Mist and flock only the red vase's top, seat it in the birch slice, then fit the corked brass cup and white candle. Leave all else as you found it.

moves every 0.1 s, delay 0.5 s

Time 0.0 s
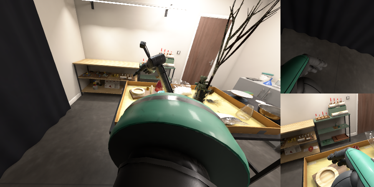C528 R501543408440567545551489585096t515488623i521606624m504606625r487607622l472604602e554582327 L394550252498565576582458538096t515512623i521394624m504394625r487393622l472396602e416558156 E426528

hold
R500498500e495501501 L500497500
R501492500e486502503 L501492500e502500505
R501485500e479499505 L501484500e504497508
R500479499e477492505 L501479500e505492509
R500474499e477486506 L500473500e505485509
R500472500e479482506 L501472499e505483509
R500474500500500500500e482481505 L500473499e505483507
R499476500e486482502 L500477500e505483505
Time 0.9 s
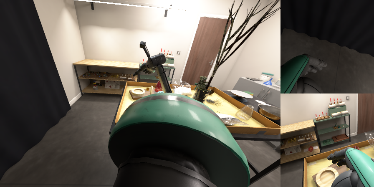C528 R501543408440566545552489585096t515488623i521606624m504606625r487607622l472604602e551584328 L394550252498565576582458538096t515512623i521394624m504394625r487393622l472396602e416560157 E426528

R499478500e487482501 L499479501e505483504
R499478500e488482500 L500479500e505483504
R500479500e487482500 L500479500e505484504
R500479500e487482499 L500479500e505484504
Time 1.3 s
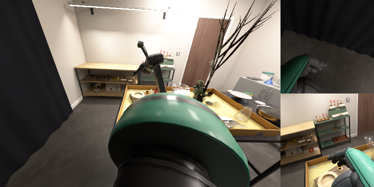C528 R498542409440566545552489585096t515488623i521606624m504606625r487607622l472604602e539589332 L391548252498565576582458538096t515512623i521394624m504394625r487393622l472396602e414564162 E426528

R499479500e487481499 L500479500e505484505
R499478500e485480500 L500479500e505484505
R499479500e483481499 L499479500e505485506
R499480500e481482498 L499481500e505487507
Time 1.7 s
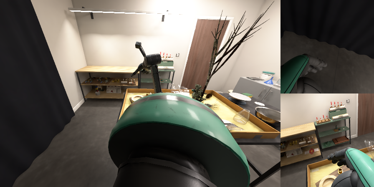C528 R495542410440566545552489585096t515488623i521606624m504606625r487607622l472604602e531591333 L389549253498565576582458538096t515512623i521394624m504394625r487393622l472396602e414566165 E426528

R499484500e480484496 L499484500e506489506
R499489500e478489495 L500490500e506496507
Re482495497 Le505501507
hold
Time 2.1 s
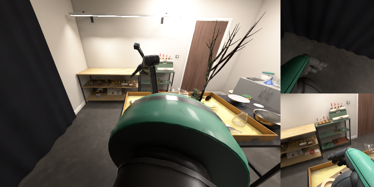C527 R494542410440566545552489585096t515488623i521606624m504606625r487607622l472604602e524592334 L387550254498565576582458538096t515512623i521394624m504394625r487393622l472396602e414569167 E426528

hold
hold
hold
hold
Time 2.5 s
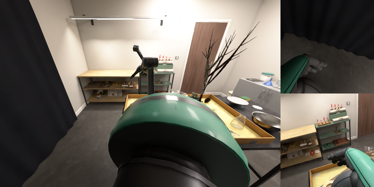C527 R493545411440566545552489585096t515488623i521606624m504606625r487607622l472604602e513594332 L386552254498565576582458538096t515512623i521394624m504394625r487393622l472396602e416573171 E426528

Li499500500m500504500
L500500500i498500500m500524497r500516501l500505502
Li496500500m501550480r500543492l502529507
Li495500500m502554456r502562465l506557491
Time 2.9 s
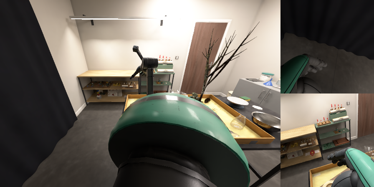C527 R493545411440566545552489585096t515488623i521606624m504606625r487607622l472604602e512594332 L386552254498565576582458538096t515512623i521394624m504394625r487393622l472396602e416574171 E426528

Lm502533457r503547448l507557463
Lm501511475l504531455
Lm500502493r501503481l501507468
L500499500m500501495l500500490
R499500500500499500500 Lr500499496l501500495
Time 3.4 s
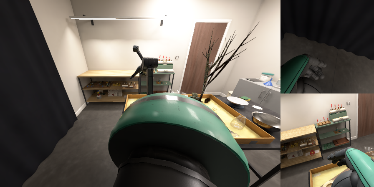C527 R493545411440566545552489585096t515488623i521606624m504606625r487607622l472604602e513594333 L386552254498565576582458538082t515512623i518395624m505435613r487427618l473416608e416574171 E426528

R492503503499498500500 L494506498502504503500e504504486
R482508507499496501500 L487515495505509508500r500500498l500500498e511512470
R468513513499493502500 L477526491507515513500r500500499
R457518517498491503500 L470533488509519518500
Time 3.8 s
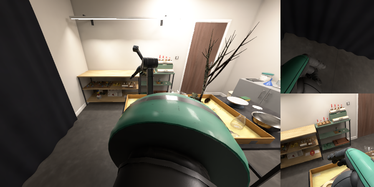C527 R493545411440566545552489585096t515488623i521606624m504606625r487607622l472604602e513594333 L386552254498565576582458538071t515512623i515396624m506456578r490461570l478461563e416574171 E426528

R450520520498490504500 L463534486505517521500
R448522521498489504500 L461532486499512524500l500499500
R446523518498489504500 L467525489496507521500
R446523512498489504500 L476518493495504516500
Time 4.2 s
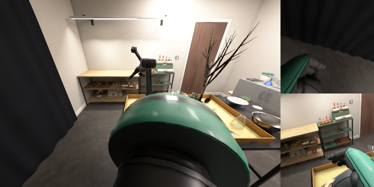C527 R488547412438566542548491587096t515488623i521606624m504606625r487607622l472604602e512594332 L383556253500562578588462530071t515512623i515396624m506456574r490460567l479461560e418575166 E426528

R446523501498490504500e489503494 L487509496497501509500
R447522490499490503500 L495503498
R450521477499491502500
R455519467500492502500
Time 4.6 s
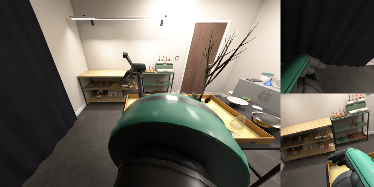C527 R468555420430564530535495593096t515488623i521606624m504606625r487607622l472604602e507594332 L369569249500559580599489509071t515512623i515396624m506456574r490460566l478461560e429584151 E426528

R460516459500493501500 L500499500500500500500
R464516455500494500500
R465514453499494500500
R466515452499494500500
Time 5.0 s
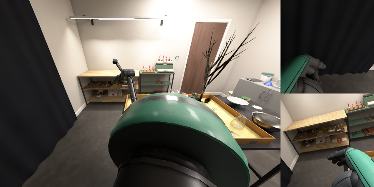C527 R446564419424562518522499598096t515488623i521606624m504606625r487607622l472604602e502595330 L364572247495562578600500507071t515512623i515396624m506456574r490460566l478461560e431584147 E426528

R467514452500494500500e499512476
R467514452500494500500e499511477
R466514453500494500500e499509478
R466514453499494500500e505506487
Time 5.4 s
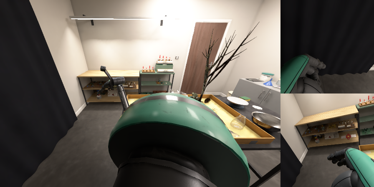C527 R429572400422561510512499599096t515488623i521606624m504606625r487607622l472604602e498602319 L363572247495562578600500507071t515512623i515396624m506456574r490460566l478461560e431584147 E426528

R466514453499495500500e507505490
R467515453500495500500e506504493
R468514454500494500500e505502496
R470513457500494500500e501502496
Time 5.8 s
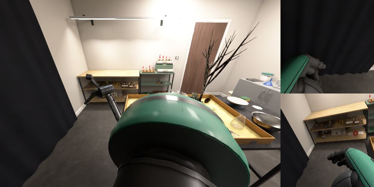C527 R417577383421562505505499600096t515488623i521606624m504606625r487607622l472604602e497606311 L363572247495562578600500507071t515512623i515396624m506456574r490460566l478461560e431584147 E426528

R476510466499496500500e497501494
R483508476499497500500e498501498
R491503487e501499503
hold
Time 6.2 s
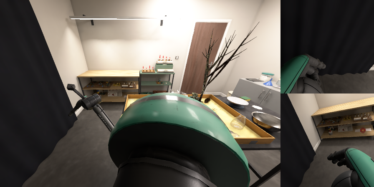C527 R403583364421562499498499600096t515488623i521606624m504606625r487607622l472604602e499608306 L363572247495562578600500507071t515512623i515396624m506456574r490460566l478461560e431584147 E426528

R500500500
hold
hold
B500500498
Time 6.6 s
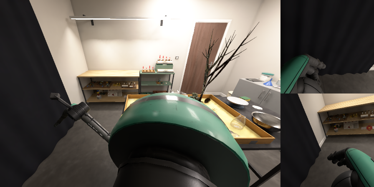C527 R394587351421562494493500600096t515488623i521606624m504606625r487607622l472604602e499609305 L363572247495562578600500507071t515512623i515396624m506456574r490460566l478461560e431584147 E426528

B502498492
L500500500 B505495481
B509492469
B512489458
B515487448
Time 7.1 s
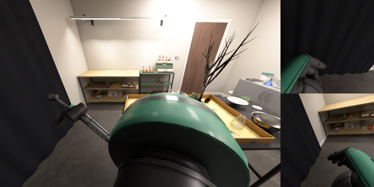C527 R394587350422562494493500600096t515488623i521606624m504606625r487607622l472604602e499608305 L363572247495562578600500507071t515512623i515396624m506456574r490460566l478461560e431584147 E426528

B517484438
B518482430
B520480424
B521479419
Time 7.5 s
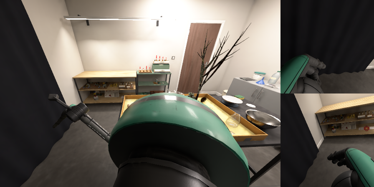C527 R393587351421562494493500600096t515488623i521606624m504606625r487607622l472604602e499609307 L363572247495562579600500507071t515512623i515396624m506456574r490460566l478461560e429585150 E426528

B522478416
B522477414
B522477415
B522478417
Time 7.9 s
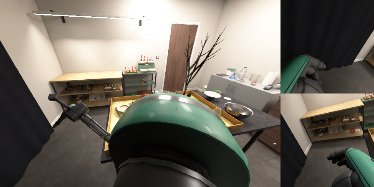C527 R394587351422562494493500600096t515488623i521606624m504606625r487607622l472604602e499608306 L363572247495562579600500507071t515512623i515396624m506456574r490460566l478461560e431584148 E426528

B521479421
B519481426
B517483433
B515485442
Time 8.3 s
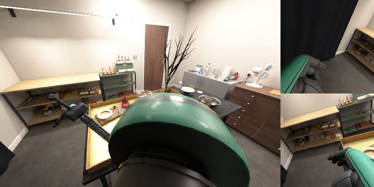C527 R394587351422562494493500600096t515488623i521606624m504606625r487607622l472604602e499608305 L363572247495562578600500507071t515512623i515396624m506456574r490460566l478461560e431584147 E426528

B513488452
B511490462
B508494473
B504496485
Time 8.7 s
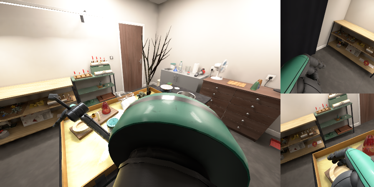C527 R394588350422562494493501600096t515488623i521606624m504606625r487607622l472604602e500608306 L363572247495562578600500507071t515512623i515396624m506456574r490460566l478461560e429584149 E426528

hold
hold
hold
hold
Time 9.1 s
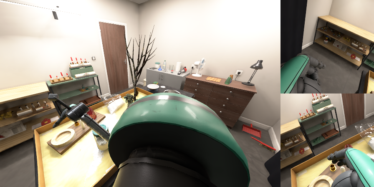C527 R394588350422562494493501600096t515488623i521606624m504606625r487607622l472604602e499608305 L363572247495562578600500507071t515512623i515396624m506456574r490460566l478461560e431584147 E426528

hold
hold
hold
hold
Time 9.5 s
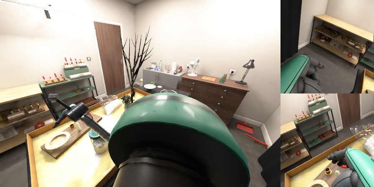C527 R394587350422562494493501600096t515488623i521606624m504606625r487607622l472604602e499608305 L363572247495562578600500507071t515512623i515396624m506456574r490460566l478461560e431584147 E426528

hold
E509503
E533513
E566525
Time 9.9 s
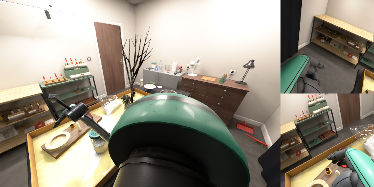C527 R394587350422562494493501600096t515488623i521606624m504606625r487607622l472604602e499608305 L363572247495562578600500507071t515512623i515396624m506456574r490460566l478461560e431584147 E426528

E595537
E609542
E600538
E570527
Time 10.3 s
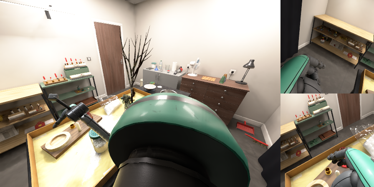C527 R394587351421562494493500600096t515488623i521606624m504606625r487607622l472604602e499608305 L363572247495562578600500507071t515512623i515396624m506456574r490460566l478461560e431584148 E426528

hold
hold
hold
hold
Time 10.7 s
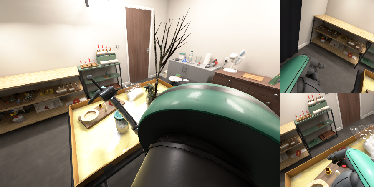C534 R436585378423562518524500597096t515488623i521606624m504606625r487607622l472604602e522606302 L376570289519562576597500476071t515512623i515396624m506456574r490460566l478461560e409582173 E444535

hold
hold
E501500
E513501
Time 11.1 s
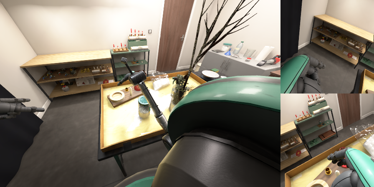C540 R473583389430562536546500589096t515488623i521606624m504606625r487607622l472604602e539604295 L393568317537562570589500453071t515512623i515396624m506456574r490460566l478461560e398580197 E458540

E538502
E572504
E606507
E633509
E648510
E650510
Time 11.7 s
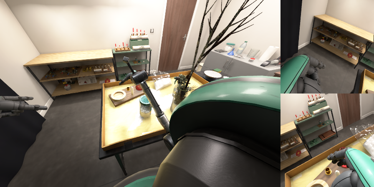C540 R477583390431562538548500588096t515488623i521606624m504606625r487607622l472604602e541604295 L395568320538562569587500451071t515512623i515396624m506456574r490460566l478461560e397580199 E459540

E637509
E612507
E576505
hold
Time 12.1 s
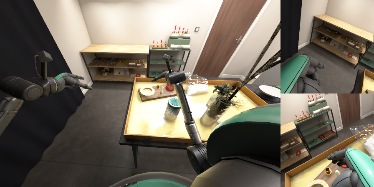C541 R543582386452562562580500561096t515488623i521606624m504606625r487607622l472604602e563604273 L440567354563562547560500420071t515512623i515396624m506456574r490460566l478461560e393580243 E483542

hold
hold
hold
hold
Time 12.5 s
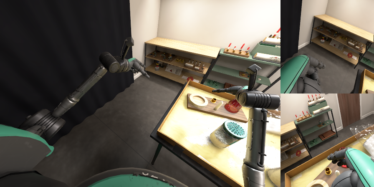C543 R617582340492562578599500510096t515488623i521606624m504606625r487607622l472604602e575603234 L513567367578562508510500400071t515512623i515396624m506456574r490460566l478461560e415579297 E514544

hold
hold
B500501499
B501503497
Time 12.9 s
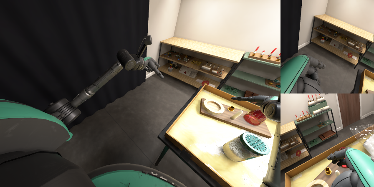C544 R628582328500562579600500500096t515488623i521606624m504606625r487607622l472604602e575603226 L526567365579562500500500400071t515512623i515396624m506456574r490460566l478461560e422579305 E520544

B501506494
B502510490
B503514487
B504518484
B505521481
B505524477
B506527474
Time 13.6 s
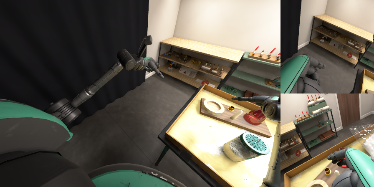C544 R628582328499562579600501500096t515488623i521606624m504606625r487607622l472604602e574603226 L526567365579562500500500400071t515512623i515396624m506456574r490460566l478461560e421579306 E520544

B507530471
B508533468
B509537464
B509540461
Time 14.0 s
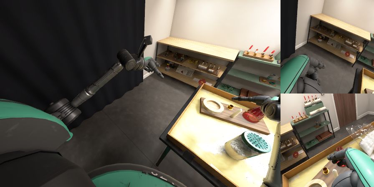C544 R628582328499562579600501500096t515488623i521606624m504606625r487607622l472604602e575603226 L526567365579562500500500400071t515512623i515396624m506456574r490460566l478461560e422579305 E520544

B510543459
B511545457
B512548454
B513551451
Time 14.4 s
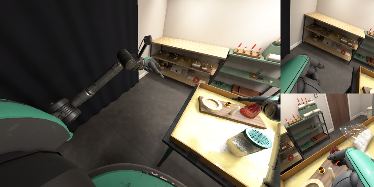C544 R628582328499562579600501500096t515488623i521606624m504606625r487607622l472604602e575603226 L526566365579562500500500400071t515512623i515396624m506456574r490460566l478461560e422579306 E520544

B514554448
B515556446
B515558444
B515560442
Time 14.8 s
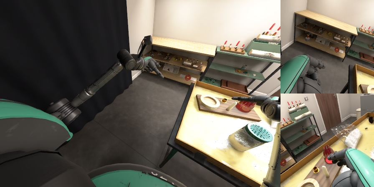C544 R628582328500562579600500500096t515488623i521606624m504606625r487607622l472604602e575603226 L526566365579562500500500400071t515512623i515396624m506456574r490460566l478461560e422579305 E520544

B516563439
B517564438
B518566436
B518568435
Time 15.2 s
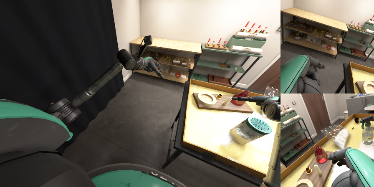C544 R628582328500562579600500500096t515488623i521606624m504606625r487607622l472604602e572603226 L526566365579562500500500400071t515512623i515396624m506456574r490460566l478461560e421579309 E520544

B518570432
B519571431
B520572430
B520573430
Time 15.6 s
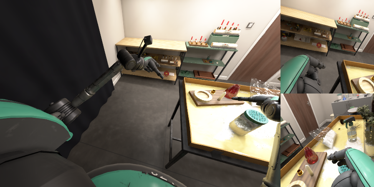C544 R628582328499562579600501500096t515488623i521606624m504606625r487607622l472604602e575603227 L526566365579562500500500400071t515512623i515396624m506456574r490460566l478461560e422579306 E520544

B520574428
B520575427
B521576427
B521576427
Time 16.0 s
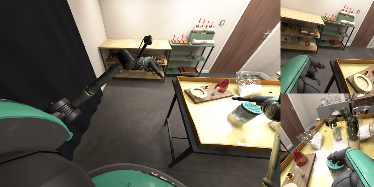C544 R628581328500562579600500500096t515488623i521606624m504606625r487607622l472604602e575603226 L526566365579562500500500400071t515512623i515396624m506456574r490460566l478461560e422579305 E520544

B521576426
B521576425
B521577425
B521577426
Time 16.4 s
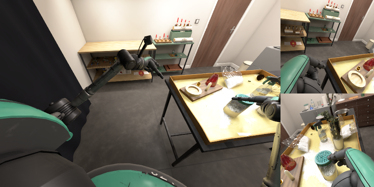C544 R628582328500562579600500500096t515488623i521606624m504606625r487607622l472604602e575603226 L526566365579562500500500400071t515512623i515396624m506456574r490460566l478461560e422579305 E520544

B521576426
B521576427
B520575427
B520575428
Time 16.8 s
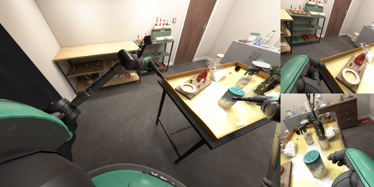C544 R628581328500562579600500500096t515488623i521606624m504606625r487607622l472604602e572603227 L527566365579562500500500400071t515512623i515396624m506456574r490460566l478461560e421579310 E520544

B520573428
B520573429
B519571431
B519571432
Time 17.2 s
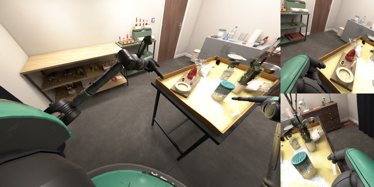C544 R628581328500562579600500500096t515488623i521606624m504606625r487607622l472604602e575603226 L527566365579562500500500400071t515512623i515396624m506456574r490460566l478461560e423579306 E520544

B518569434
B518567435
B517565437
B517564438
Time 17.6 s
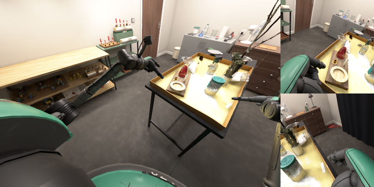C544 R628581328500562579600500500096t515488623i521606624m504606625r487607622l472604602e572603227 L527566365579562500500500400071t515512623i515396624m506456574r490460566l478461560e421579309 E520544

B516562440
B515559442
B514557445
B514555447
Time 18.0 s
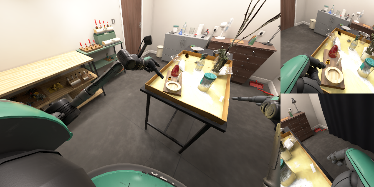C544 R628581328500562579600500500096t515488623i521606624m504606625r487607622l472604602e575603226 L527567365579562500500500400071t515512623i515396624m506456574r490460566l478461560e423579305 E520544

B514553450
B513550452
B511547455
B510544457
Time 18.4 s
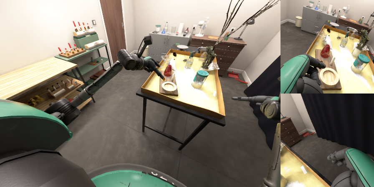C544 R628581328500562579600500500096t515488623i521606624m504606625r487607622l472604602e575603226 L527567365579562500500500400071t515512623i515396624m506456574r490460566l478461560e423579305 E520544

B510541460
B509539463
B508536466
B507532469
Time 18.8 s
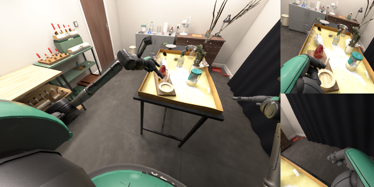C544 R628581328500562579600500500096t515488623i521606624m504606625r487607622l472604602e575603226 L527567365579562500500500400071t515512623i515396624m506456574r490460566l478461560e423579305 E520544

B507529472
B506526475
B505523478
B504519482
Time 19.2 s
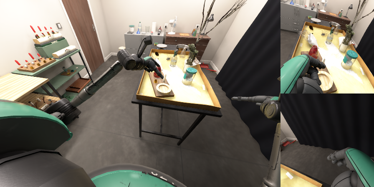C544 R628582328500562579600500500096t515488623i521606624m504606625r487607622l472604602e573603226 L526567365579562500500500400071t515512623i515396624m506456574r490460566l478461560e422579307 E520544

B504515485
B503512488
B502509491
B501506495
